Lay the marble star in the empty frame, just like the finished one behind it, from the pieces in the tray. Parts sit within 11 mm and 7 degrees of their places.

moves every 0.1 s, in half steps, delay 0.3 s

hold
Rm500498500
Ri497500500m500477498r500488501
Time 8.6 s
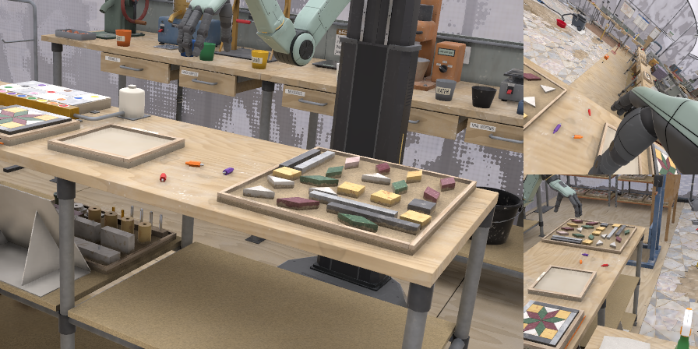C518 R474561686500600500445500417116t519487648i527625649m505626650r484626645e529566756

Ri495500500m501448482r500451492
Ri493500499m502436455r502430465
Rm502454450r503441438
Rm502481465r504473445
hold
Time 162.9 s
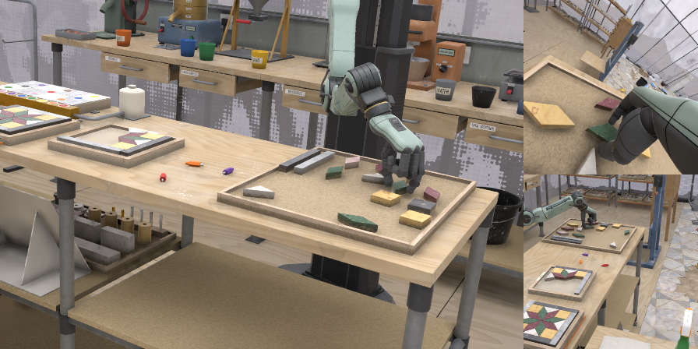C518 R593626641503600498568497427025t520526649i519587650m508552590r487548580e565596743

Rt500502500i500498500
Rt500506500i501494500
Rt500509500i501491500
Rt500505500i501494500
Rt500501500i500498500
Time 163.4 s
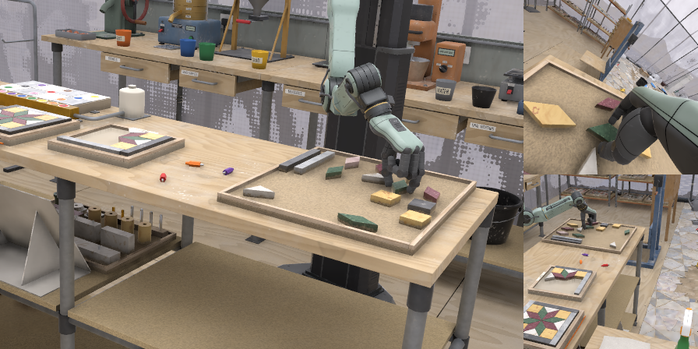C518 R594626641503600498568497427025t520526649i520587650m508552590r487548580e565596743

Rt501508498i501491498m500500498r500500498
Rt501516496i502484496m500499496r500500496
Rt502520494i503480494
Rm500500496r500500496
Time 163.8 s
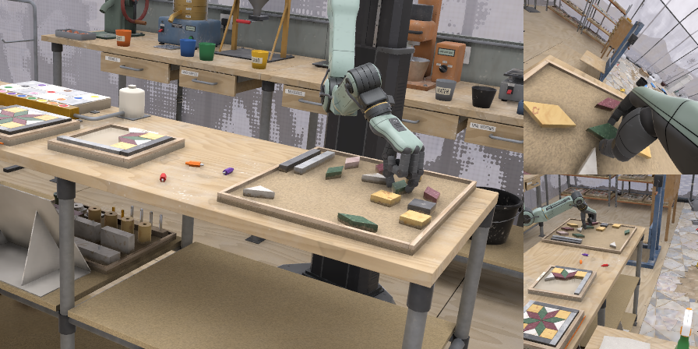C518 R593626641503600498568496427018t520530649i520582651m508552590r487548580e565596743

Rt502521494i503478493m500500496r500500497
Ri503479494m500500496r500500497
Rm500500496r500501497
R500494500
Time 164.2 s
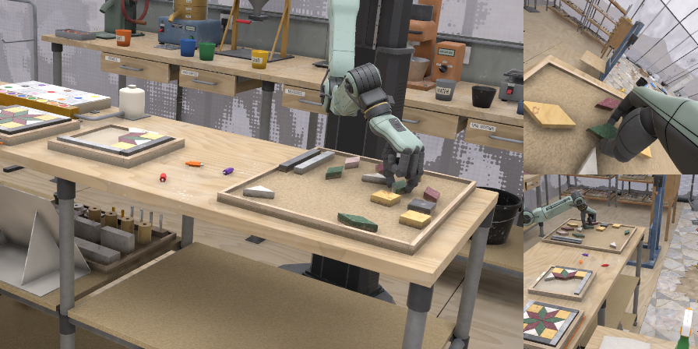C518 R593626641503600498568497427016t520532648i521580650m508552586r487549576e565596743

R500476500m500500496r500501497
R493456501500502500500
R466448509500514500500m500501497r500501497
R435452518500528500500
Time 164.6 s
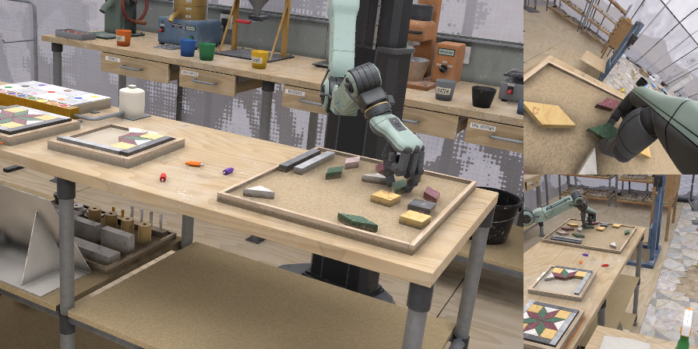C518 R593625641503600498568497427016t520532648i521580650m508552580r487549571e565596743

R410464525500538500500
R395476528502544499500m500501499r500501499
R391486529503548500500
R391490526501548502500
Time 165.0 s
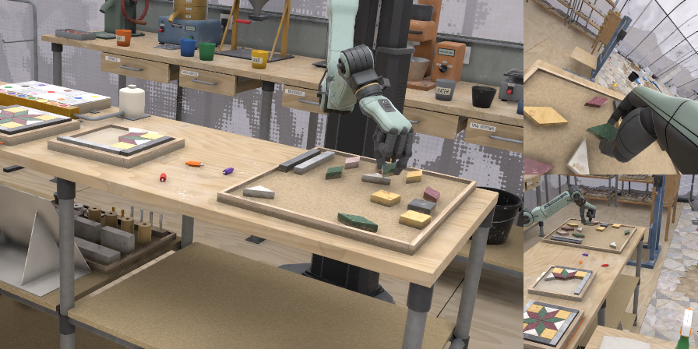C518 R584615644502600497557496418016t520532648i521580650m508553577r487551568e563597744

R391494527501548502500
R390496528501548502500
R391498529501548502500
R391500529501546502500
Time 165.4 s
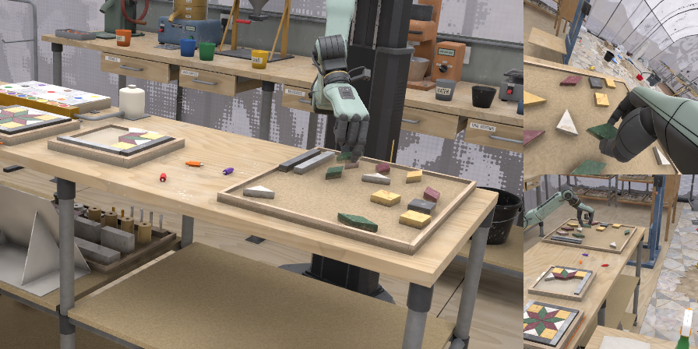C518 R560612650502600496524496403017t520532648i521580650m508554576r486551567e559600752

R390500528501548502500
R390500528500548503500
R390502528500548503500
R390502528501548502500
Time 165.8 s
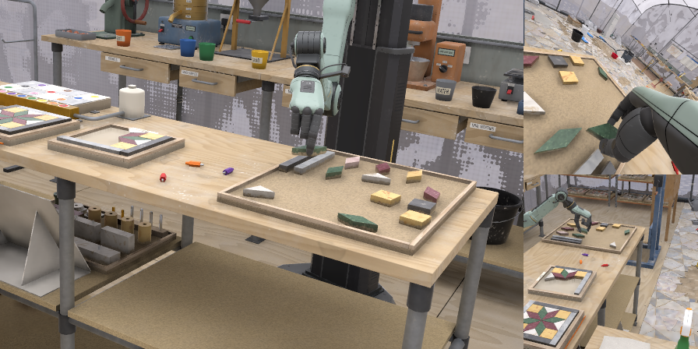C518 R535611657501600496488497401017t520532648i521580650m508554576r486551567e555602758

R390500528501548502500
R390500528502548503500
R390500528502548503500
R390498528501548502500
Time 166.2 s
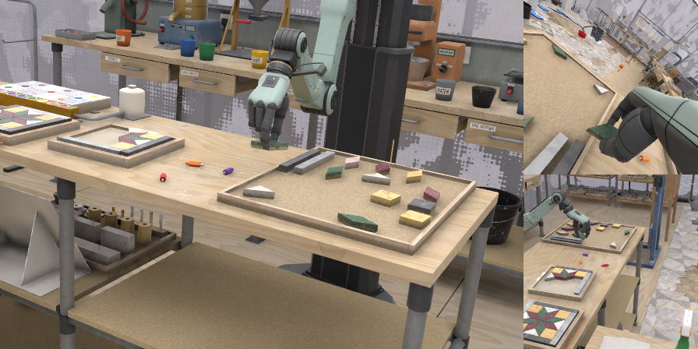C518 R511612663500600496453497412017t520532648i521580650m508554576r486551567e551602760

R391500526501548502500
R390500528500548503500
R390500528500548503500
R390500528501548502500
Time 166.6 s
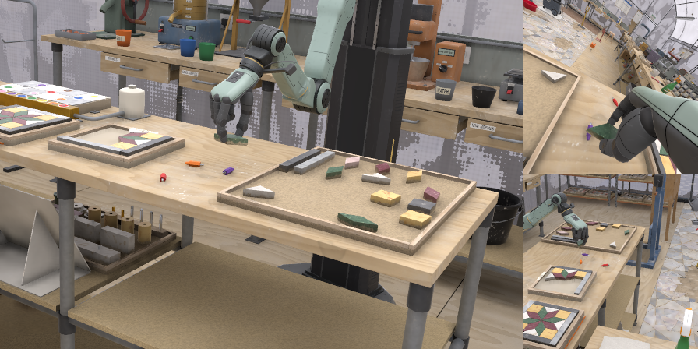C518 R487611669499600497425497434017t520532648i521580650m508554576r486551567e546600757

R388502526501548502500
R388502526501548502500
R390504528502548503500
R390506528502548503500
